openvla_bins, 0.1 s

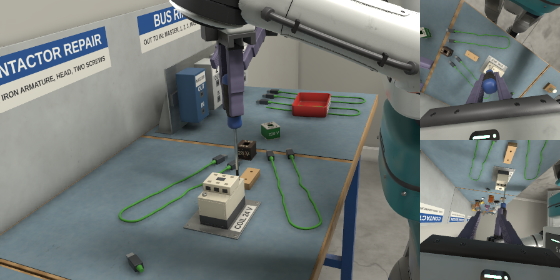R 41 -162 916, -37 74 -56, 89 11 -43, 55. L 41 -62 796, 7 91 40, 28 36 -89, 29. Base. Camera 478, -7 -91 -40

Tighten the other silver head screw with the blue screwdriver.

128 128 128 128 128 128 109 129 128 128 124 88 111 0 128 128 128
